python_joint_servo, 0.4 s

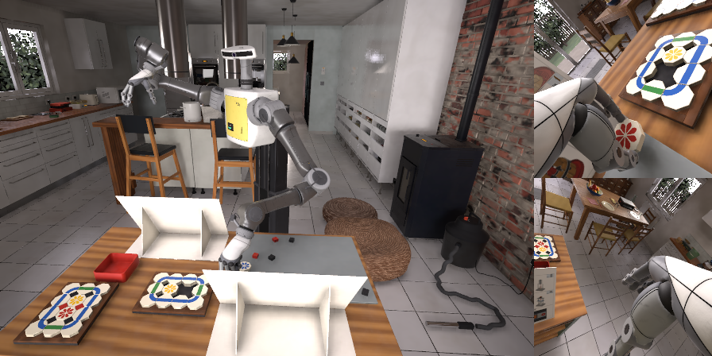R joints 95 59 -48 107 -102 102 -115, 550 -119 1444, 0 0 -100, 100 0 0, 104, tips 9 -10 133, 25 112 135, 7 113 135, -11 113 131. L joints -7 49 -7 100 25 -53 38, 510 574 918, 1 1 -100, -94 -34 -1, 31, tips 13 -17 134, 16 -81 136, 7 -48 68, -11 -46 60. Torso joints 915. Base. Camera 893 1291 1609, -56 -74 -37, -80 60 1
right.servo_j([1.649, 1.028, -0.842, 1.872, -1.772, 1.778, -2.002])
right.gripper.move(0.104)
right.move_thumb(0.009, -0.010, 0.133)
right.move_index(0.025, 0.112, 0.135)
right.move_middle(0.007, 0.113, 0.135)
right.move_ring(-0.011, 0.113, 0.131)
left.servo_j([-0.125, 0.857, -0.120, 1.751, 0.433, -0.926, 0.668])
left.gripper.move(0.031)
left.move_thumb(0.013, -0.017, 0.134)
left.move_index(0.016, -0.081, 0.136)
left.move_middle(0.007, -0.048, 0.068)
left.move_ring(-0.011, -0.046, 0.060)
torso.move(0.915)
base.move(0.000, 0.000, 0.000)

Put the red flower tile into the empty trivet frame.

right.servo_j([1.650, 1.028, -0.842, 1.873, -1.771, 1.778, -2.000])
left.servo_j([0.117, 0.807, -0.259, 1.609, 0.468, -0.932, 0.575])
left.gripper.move(0.016)
left.move_thumb(0.013, -0.027, 0.133)
left.move_index(0.017, -0.072, 0.134)
left.move_ring(-0.011, -0.045, 0.061)
